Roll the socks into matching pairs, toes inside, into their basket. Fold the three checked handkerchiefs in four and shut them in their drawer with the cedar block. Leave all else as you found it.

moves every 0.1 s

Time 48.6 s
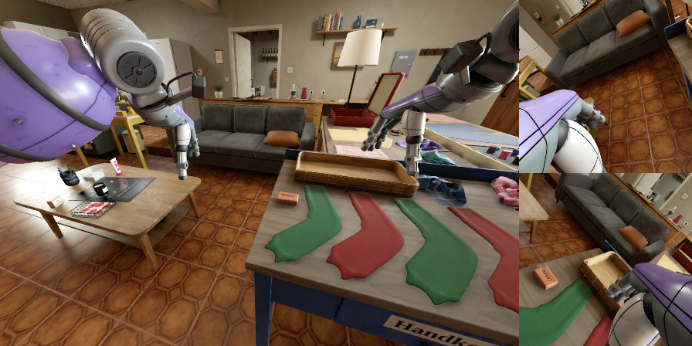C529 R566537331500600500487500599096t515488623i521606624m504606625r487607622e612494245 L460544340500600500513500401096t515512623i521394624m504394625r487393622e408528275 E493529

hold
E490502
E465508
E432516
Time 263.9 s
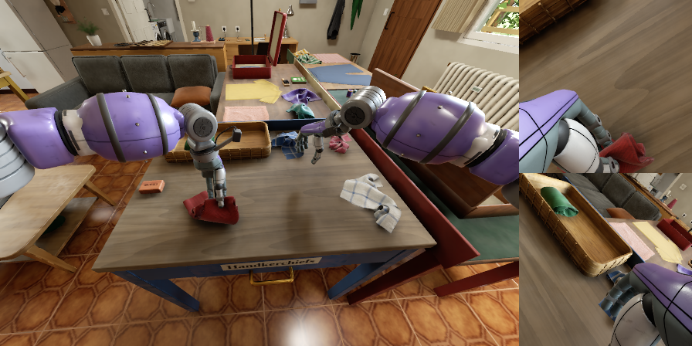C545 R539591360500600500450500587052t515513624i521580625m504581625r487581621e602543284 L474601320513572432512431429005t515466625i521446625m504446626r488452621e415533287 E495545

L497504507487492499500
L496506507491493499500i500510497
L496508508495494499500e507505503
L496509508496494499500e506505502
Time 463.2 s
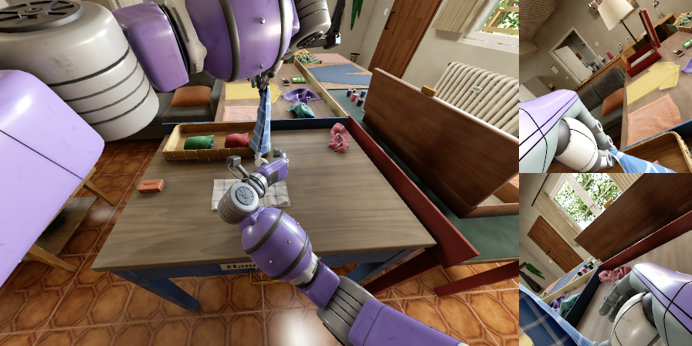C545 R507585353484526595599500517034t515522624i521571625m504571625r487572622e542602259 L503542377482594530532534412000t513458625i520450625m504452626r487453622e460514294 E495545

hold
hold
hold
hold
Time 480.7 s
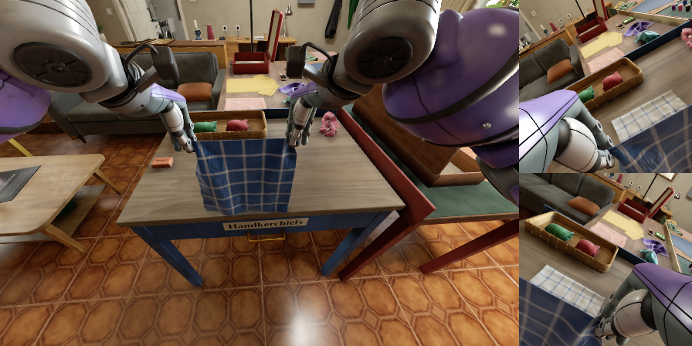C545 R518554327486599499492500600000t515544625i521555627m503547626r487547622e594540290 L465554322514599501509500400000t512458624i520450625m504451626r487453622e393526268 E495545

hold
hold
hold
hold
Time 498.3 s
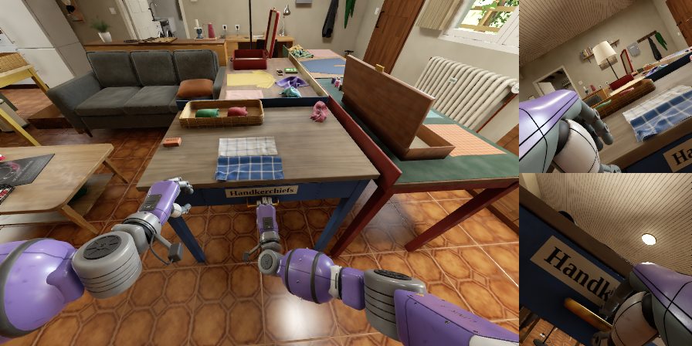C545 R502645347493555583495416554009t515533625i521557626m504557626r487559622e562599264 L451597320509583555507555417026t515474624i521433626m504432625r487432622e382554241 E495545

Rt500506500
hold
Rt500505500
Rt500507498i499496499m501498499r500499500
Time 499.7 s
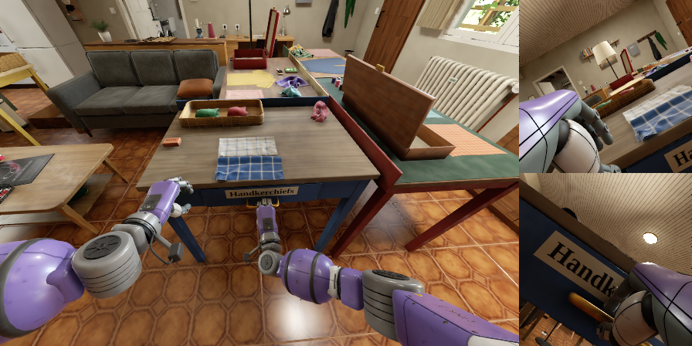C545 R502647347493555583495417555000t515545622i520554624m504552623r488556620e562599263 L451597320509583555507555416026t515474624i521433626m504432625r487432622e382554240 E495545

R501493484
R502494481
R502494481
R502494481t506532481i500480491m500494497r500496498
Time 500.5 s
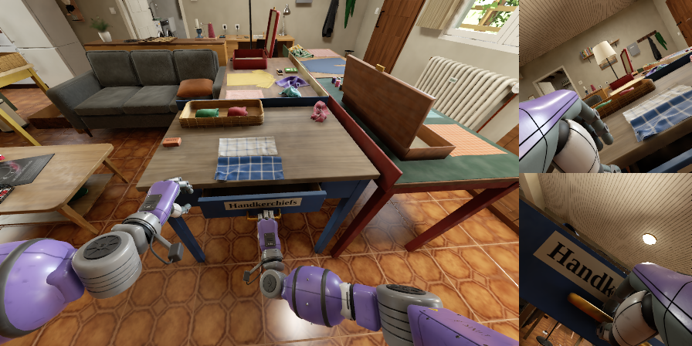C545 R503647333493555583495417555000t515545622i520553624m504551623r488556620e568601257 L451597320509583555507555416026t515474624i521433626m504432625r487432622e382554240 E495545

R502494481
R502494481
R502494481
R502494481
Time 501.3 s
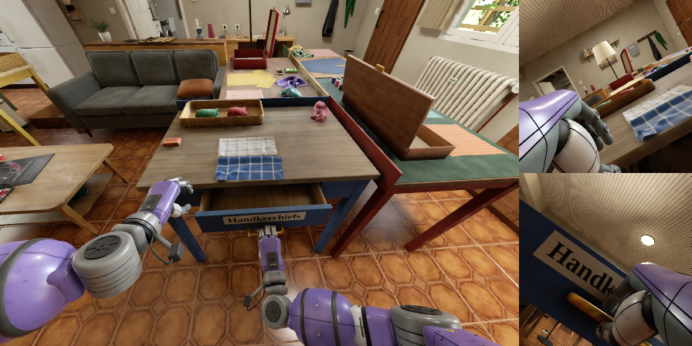C545 R504647319493555583495417555000t515545622i521553624m504551623r488556620e572602249 L451597320509583555507554416026t515474624i521433626m504432625r487432622e382554240 E495545

R501494494
hold
hold
R501495493
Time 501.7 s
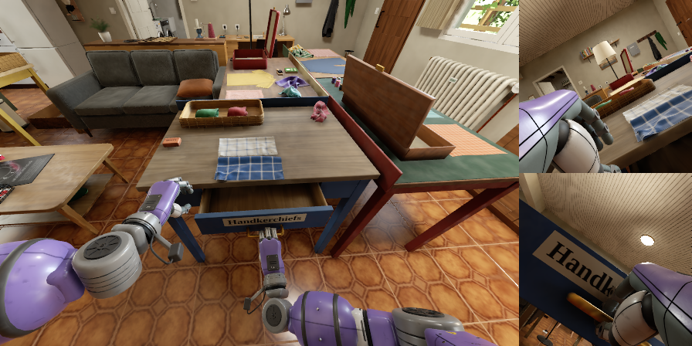C545 R504647317493555583495417555000t516544623i522553624m504551623r488556620e573603249 L451597320509583555507554416026t515474624i521433626m504432625r487432622e382554240 E495545

R501497489
R501498486
R502499486
R502499484i498479489m500495498r501495498
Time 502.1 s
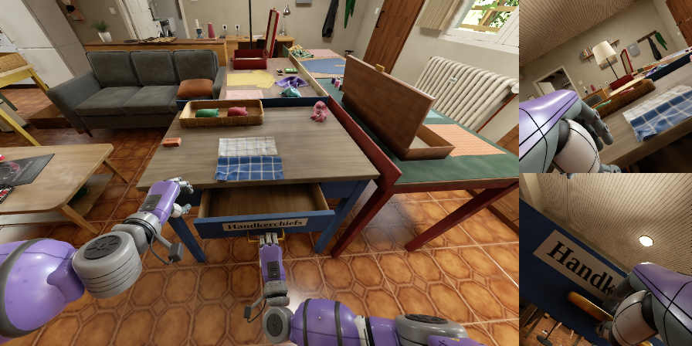C545 R505647313493555583495416555000t516546622i522554624m504551623r488556620e573603247 L451597320509583555507555416026t515474624i521433626m504432625r487432622e382554240 E495545

R502498482e504501495
R502498480t505530482i498478488m500495497
R502498481
R503498481
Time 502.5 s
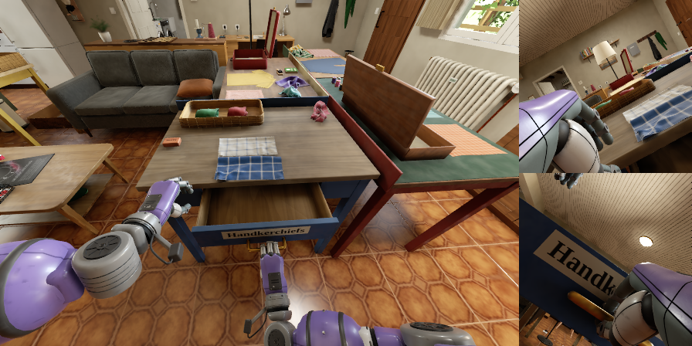C545 R505647305493555583495417555000t515546622i521554624m504551623r488555620e575603244 L452596320509583555507555416026t515474624i521433626m504432625r487432622e382554240 E495545

R503498481
R503498481
R503498481m501496498
R503498481
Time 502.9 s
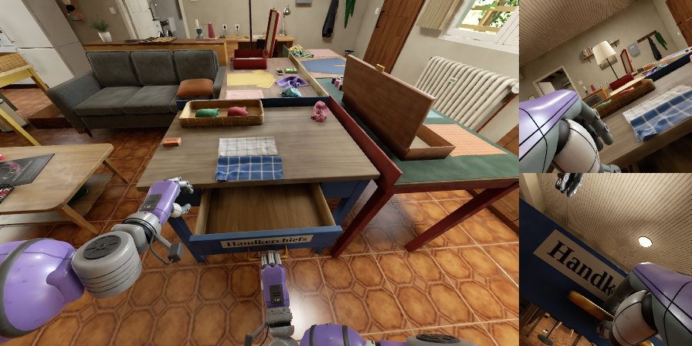C545 R506647298493555583495417555000t515546622i521554624m504551623r488555620e576604240 L452596320509583555507555416026t515474624i521433626m504432625r487432622e382554240 E495545

R503498481t506530483m501493497
R503498481
R503498481m500493496
R503498481r500496498
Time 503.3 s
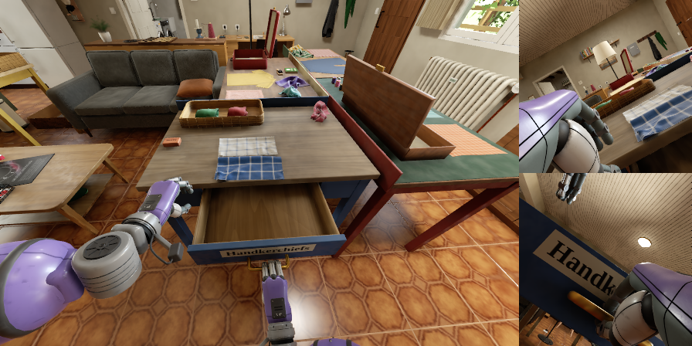C545 R506647291493555583495416555000t515546622i521553624m504550623r488555620e577604237 L451596320509583555507555416026t515474624i521433626m504432625r487432622e382554240 E495545

R503498482e503500495
R503498488i498478488
hold
hold
Ri497478489
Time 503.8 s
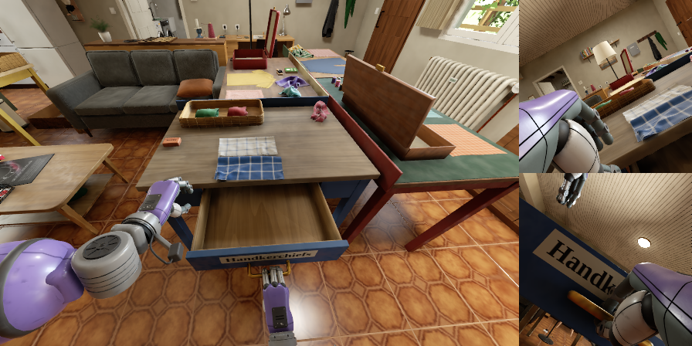C545 R507647288493555583495416555000t516546622i522553624m504549623r488555620e577604235 L452596320509583555507555416026t515474624i521433626m504432625r487432622e382554240 E495545

Rt504523488i497484492m501496497r500497499
Rt501508497i499494498m500499499r500499500
Rt499499500i498500500m500501500r500501500
Rt498499500i495503500m499502501r500503500
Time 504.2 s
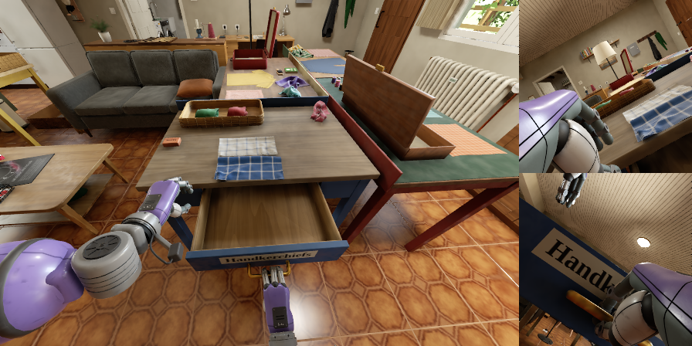C545 R507647288493555583495416555000t516545623i523554625m504550622r488555620e577604235 L451596320509583555507555416026t515474624i521433626m504432625r487432622e382554240 E495545

Rt499498500i498502500m500503501r500503500
Ri500502499m500503500r500503500
Rt500494500i500506500m500508500r500506500
R500499499t500484501i499513501m500516501r500514501
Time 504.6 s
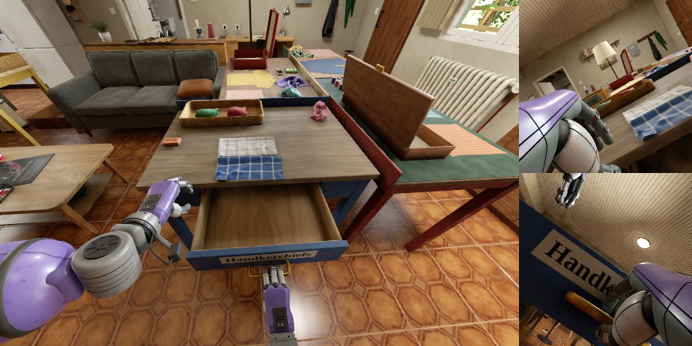C545 R507647287493555583495416555000t515542623i523557624m503554623r488559620e577604235 L451596320509583555507555417026t515474624i521433626m504432625r487432622e382554241 E495545

Rt500477501i499516502m500521502r500516501
Rt500484501i499511501m501514502r500511501
Rm501506501r500503501
hold
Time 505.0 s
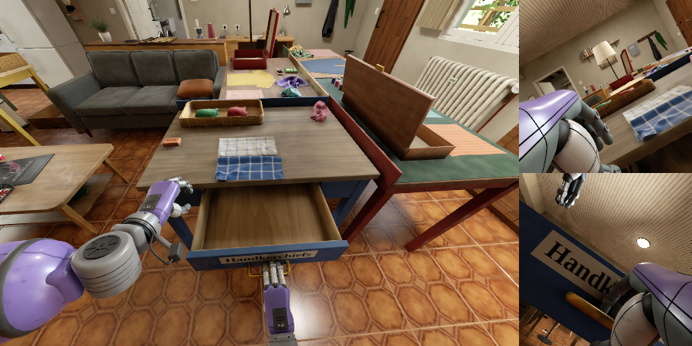C545 R507646287493555583495416555035t515522624i522572625m504573625r488573622e577604235 L451596320509583555507555417026t515474624i521433626m504432625r487432622e382554241 E495545

hold
hold
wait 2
R500497494
R501494488
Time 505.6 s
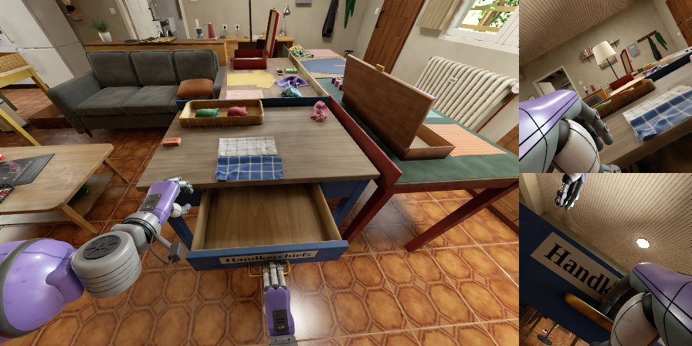C545 R507645285493555583495416555036t515522624i522572625m504572625r488573622e578604235 L451596320509583555507555416026t515474624i521433626m504432625r487432622e382554241 E495545

R501493485
R501493486
R500488491498500500500
R498482497495500499500
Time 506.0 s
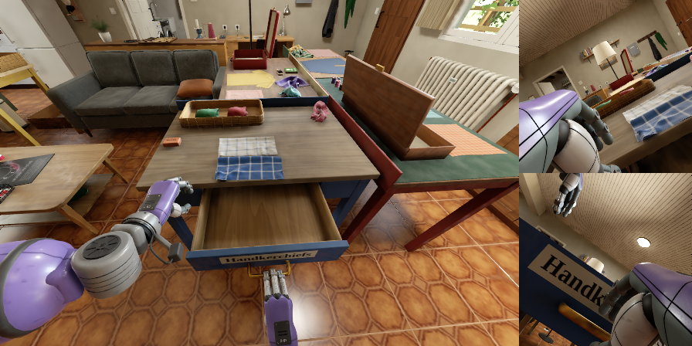C545 R507641281493557582495418557036t515522624i522572625m504572625r488573622e580603232 L451596320509583555507555417026t515474624i521433626m504432625r487432622e382554241 E495545

R497480500493500499500
R497480500493500500500
R497480499493500500500
R497481500494500499500e505497503
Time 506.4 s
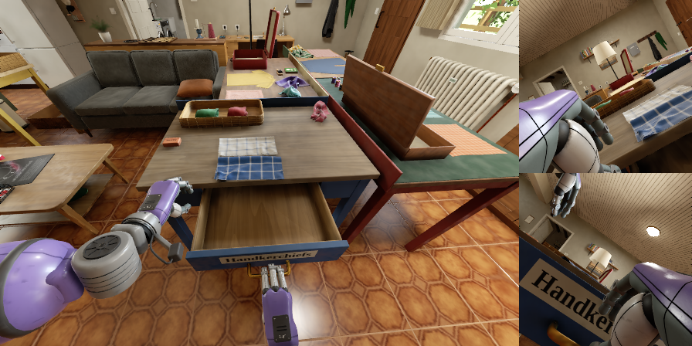C545 R506633280493565576495424565036t515522624i522572625m504572625r488573622e584601232 L451596320509583555507555417026t515474624i521433626m504432625r487432622e382554241 E495545

R499489500497500499500
hold
R500500500
hold
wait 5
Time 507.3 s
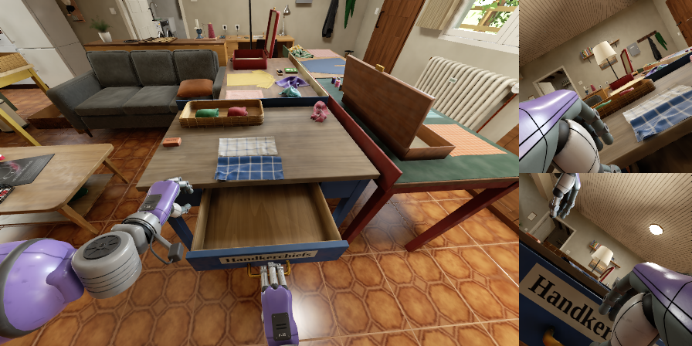C545 R506631280494567574494426567036t515522624i522572625m504572625r488573622e584601232 L451596320509583555507555417026t515474624i521433626m504432625r487432622e382554241 E495545

R490485507495500500500t500494500i499506500m500506500r500506500 L491498504498504500500
R481470514490500500500t500488500i499511500m500511500r500512500 L482496508496508501500
R478464516488500499500t500483500i500516500m500516500r500515500e483506512 L477496509495509501500
R480466516489499498500t500486500i500513500m500513500r500513500e480506515 L478496509495509500500
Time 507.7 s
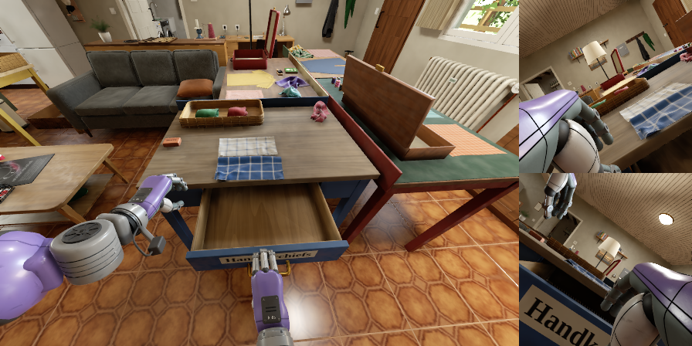C545 R501623284494574567494432573050t515514624i521580626m504580625r488581622e580603235 L447596322512585551500551414026t515474624i521433626m504432625r487432622e379547235 E495545

R487475515490494498500 L483496507496507500500
R495487514491489497500 L490497504498504500500
R498491514492487497500i500501500 L493498503498503500500
R498492514492487497500 L493498504498503500500
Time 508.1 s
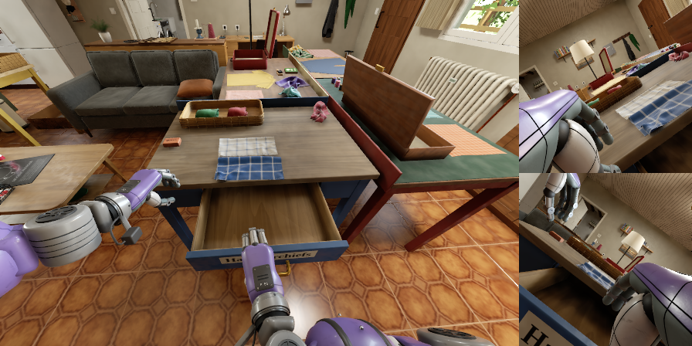C545 R495614291490584553480446582072t515503624i521590625m504590625r488591622e580601243 L440594324517588545492546412026t515474624i521433626m504432625r487432622e377543232 E495545

R498491514492487497500 L492498503499503500500
R498491514492487497500 L492499503499503500500
R498492513492487497500e511483529 L493498503498503500500
R497492514492487497500 L493498503498503501500
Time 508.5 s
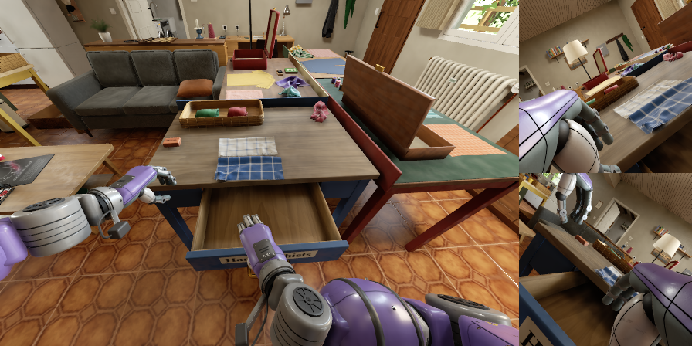C545 R494610296485590540461457582072t515503624i521590626m504590625r488591622e585595254 L437594326519589542487544411026t515474624i521433626m504432625r487432622e376541230 E495545

R497492514491487497500 L493499503498503501500
R497491514491486497500 L493499503498503500500
R497492514491486497500 L493499503498503500500
R498493514492487497500 L493498503499503500500
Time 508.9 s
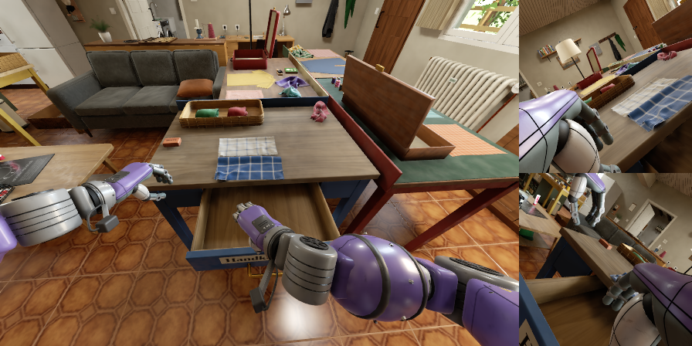C545 R493607301483595527446468578072t515503624i521590626m504590625r488591622e589586266 L435593326520590539483542411026t515474624i521433626m504432625r487432622e376539229 E495545

R499493514494486496500 L493498503499503500500
R501494513497486496500 L494499503499503500500
R501495514498486496500 L494499503499503500500
R501496514498485496500 L495499502499502500500
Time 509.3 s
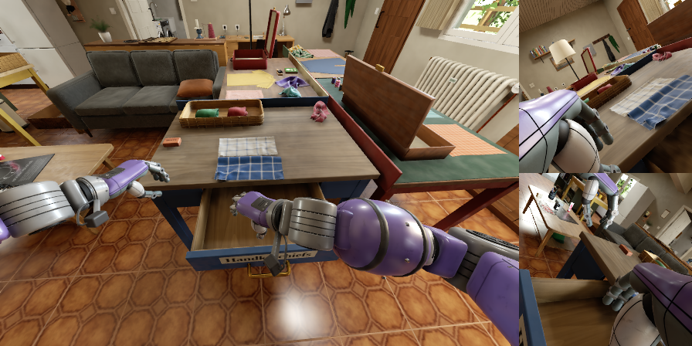C545 R493605307485597517429477567072t515503624i521590626m504590625r488591622e592577274 L432593328522591536479541411026t515474624i521433626m504432625r487432622e376538229 E495545

R501496514497485496500 L494499502498502500500
R501496514497486496500 L494499503498503500500
R501495514498486497500 L494499503
R501495514498485497500e500479514 L495499503499502500500
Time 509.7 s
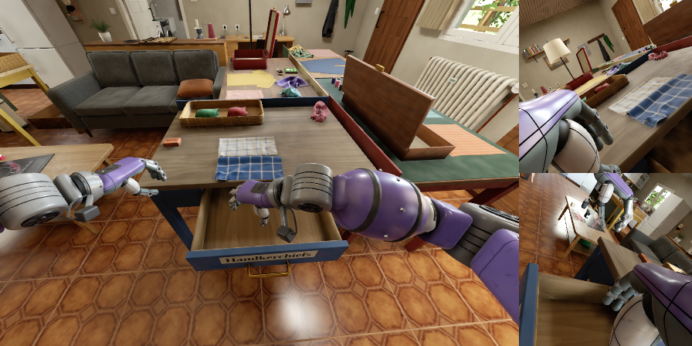C545 R493603313488599510413485548072t515503624i521590626m504590625r488591622e593568280 L429592329523591533476539411026t515474624i521433626m504432625r487432622e376537229 E495545

R502495514498485496500 L494499502498503501500
R501495514498485496500 L494498503
R500496513498486496500 L495499503499502500500
R501496513498486496500 L495499502499503500500
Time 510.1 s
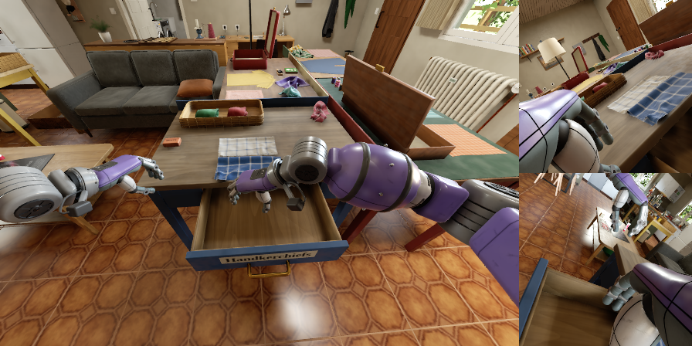C545 R494601319493600505404491527072t515503624i521590626m504590625r488591622e590561286 L427592330523592531473536411026t515474624i521433626m504432625r487432622e376536230 E495545

R501496513498485496500 L495498502499503500500
R501495514498485496500 L494499502499502500500
R500495514498485496500 L494499503499502500500
R500496513498487496500 L495499503498502500500
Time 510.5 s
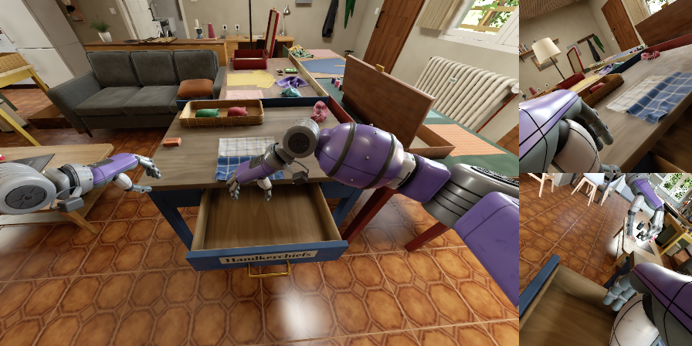C545 R494599324497600501400497508072t515503624i521590626m504590625r488591622e585558291 L425591331524593529470535412026t515474624i521433626m504432625r487432622e376535231 E495545

R500497508499492497500
R500499503500497499500
L499500499
hold
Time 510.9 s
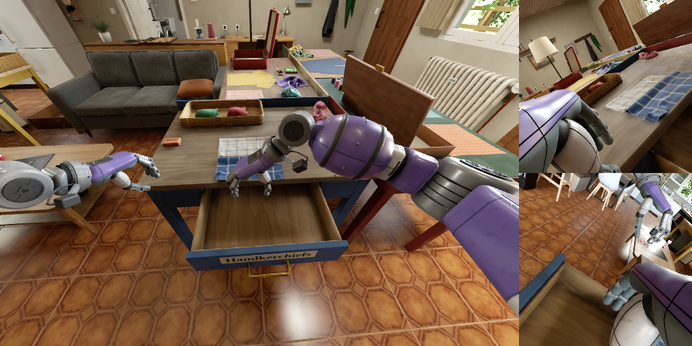C545 R495598327500600500400500498072t515503624i521590626m504590625r488591622e582557293 L424591331525593527468534411026t515474624i521433626m504432625r487432622e376535231 E495545

hold
B501500500
B508500500
B521500500
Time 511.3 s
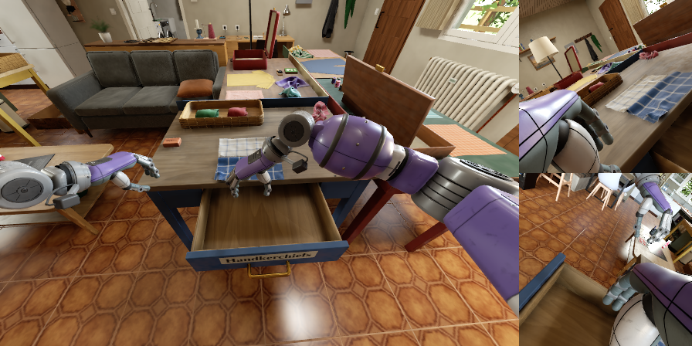C545 R495598327500600500400500498072t515503624i521590626m504590625r488591622e582557294 L423591331525593527468534412026t515474624i521433626m504432625r487432622e376535232 E495545

R500501502 B536500500
B548500500
B556500500
B559500500
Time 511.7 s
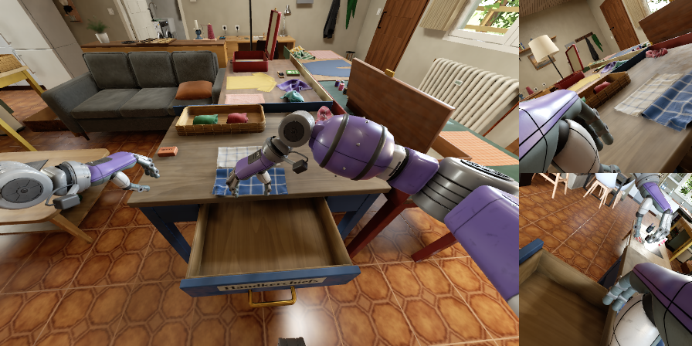C545 R495598327500600500400500498072t515503624i521590626m504590625r488591622e582557293 L423591331525593527468534411026t515474624i521433626m504432625r487432622e376535231 E495545

B557500500
B551500500
B542501500
B528501500
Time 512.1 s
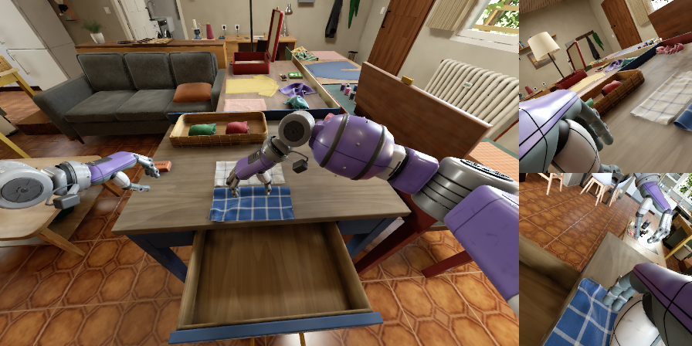C545 R495598326500600499400500498072t515503624i521590626m504590625r488591622e582556292 L423591331525593526468534411026t515474624i521433626m504432625r487432622e376535230 E495545

B514500500
hold
L501498497
hold
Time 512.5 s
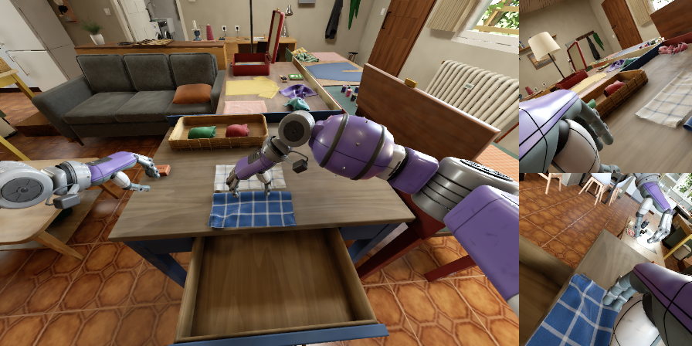C545 R495598327500600500400500498072t515503624i521590626m504590625r488591622e582557294 L423591331525593527468534411026t515474624i521433626m504432625r487432622e376535231 E495545

hold
hold
hold
hold
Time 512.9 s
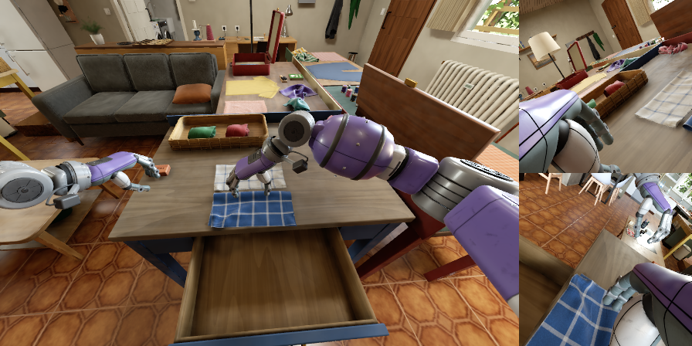C545 R495598327500600500400500498072t515503624i521590626m504590625r488591622e582557293 L423591331525593527468534411026t515474624i521433626m504432625r487432622e376535231 E495545

hold
R500506500
R501512499
R501515498
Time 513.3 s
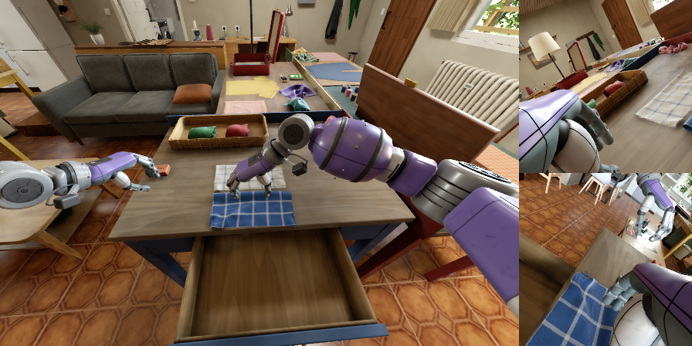C545 R495601326500600500400500498072t515503624i521590626m504590625r488591622e582558293 L424591331525593527468534411026t515474624i521433626m504432625r487432622e376535231 E495545

R501514498
R500515498
R500515499
R501514499
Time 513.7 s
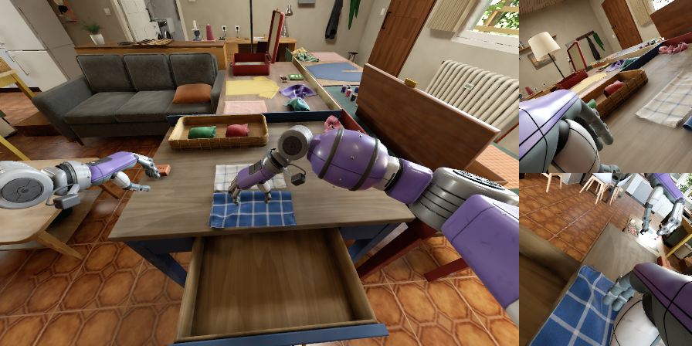C545 R495607326500600500400500498072t515503624i521590626m504590625r488591622e582561291 L424591331525593527468534411026t515474624i521433626m504432625r487432622e376535231 E495545

R501514498
R500512499
R500510500
R500508500
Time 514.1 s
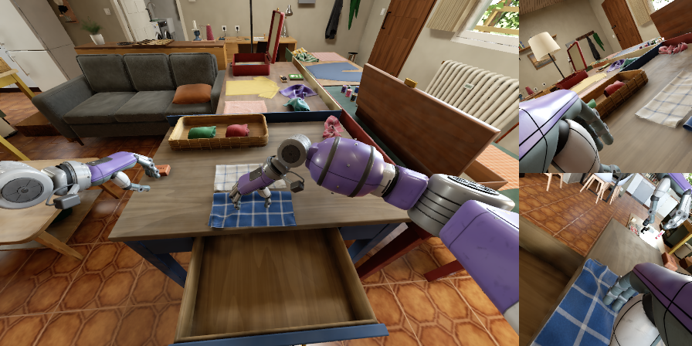C545 R495612325500600500400500498072t515503624i521590626m504590625r488591622e582563290 L424591331525593527468534411026t515474624i521433626m504432625r487432622e376535231 E495545

R500507500
R500505500
hold
R501502500500500499500
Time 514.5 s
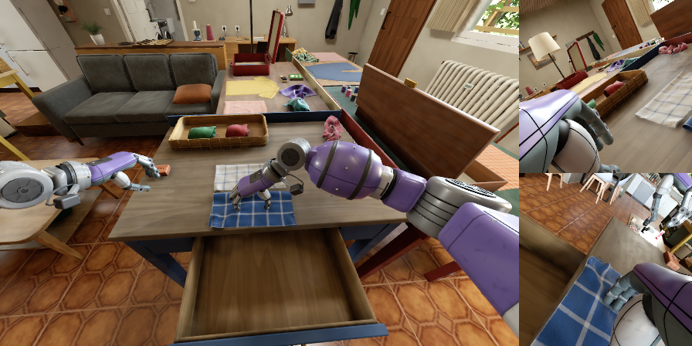C545 R495614325500600500400500498072t515503624i521590626m504590625r488591622e582564290 L423591331525593527468534411026t515474624i521433626m504432625r487432622e376535231 E495545

hold
Rm500501501
R500502500
R500503500
Rm499501501
hold
Rm499502501
hold
Rt500504500i500498500m500498501r500498500
Rt500506500i500496500m500495500r500496500
Rt500506500i500496500
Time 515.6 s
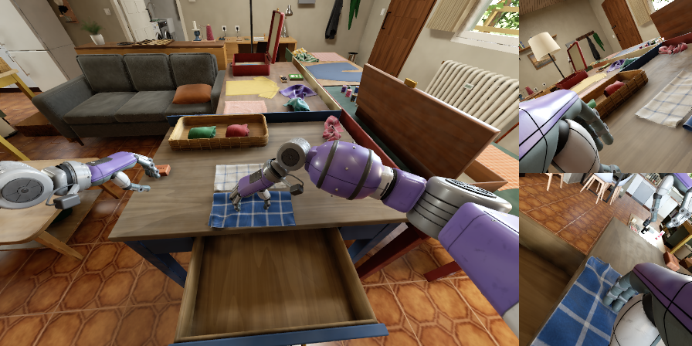C545 R495614325500600500400500498068t515505624i521589626m504589625r488589622e582564290 L424591331525593527468534411026t515474624i521433626m504432625r487432622e376535231 E495545

Rt500506500i500496500m500495500r500496500
Rt500506500i500495500m500495500r500496500
Rm500495500r500496500
Rt500505500i500495500m500495500r500495500
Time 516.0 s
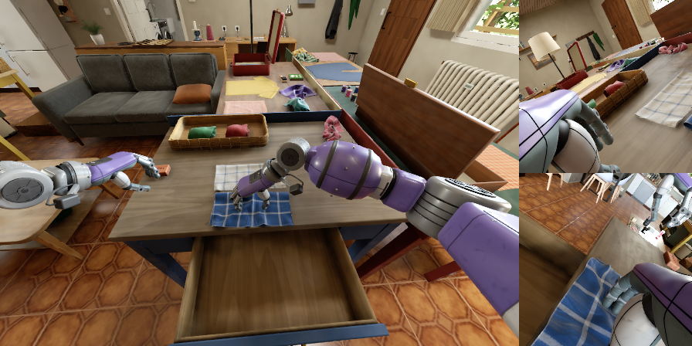C545 R495614326500600500400500498059t515510624i521584625m504584625r488584622e581564290 L424591331525593527468534411026t515474624i521433626m504432625r487432622e376535231 E495545

Rt500505500i500495500m500495500r499495500
Ri500495500r499495500
Rt500504500i500495500m500496500r500495500
Rt500504500i500495500m500496500r500495500
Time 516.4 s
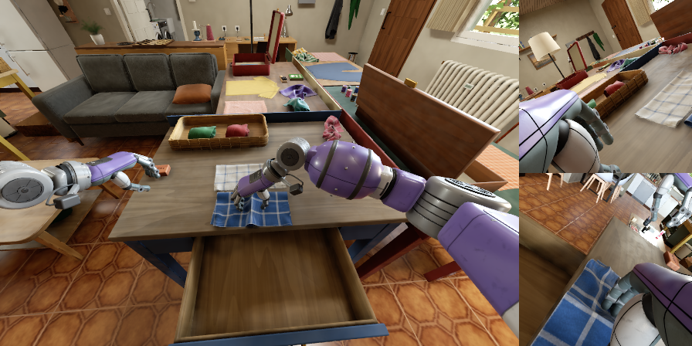C545 R495614326500600500400500498052t515514624i521581625m504580625r487579622e581564290 L424591331525593527468534411026t515474624i521433626m504432625r487432622e376535231 E495545

Rt500504500i500495500m500496500r500494500
Rt500504500i500495500m500496500r500494500
Rt500504500i500495500m500496500r500494500
Rt500504500i500495500m500496500r500494500
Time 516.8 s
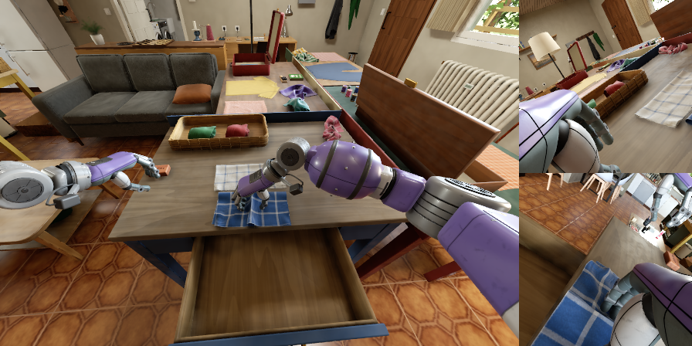C545 R495614326500600500400500498044t515517624i521577625m504575625r487571622e581564290 L423591331525593527468534411026t515474624i521433626m504432625r487432622e376535231 E495545

Rt500504500i500495500m500496500r500494500
Rt500504500i500495500m500496500r500494500
Rt500504500i500495500m500496500r500494500
Rt500505500i500495500m500496500r500494500
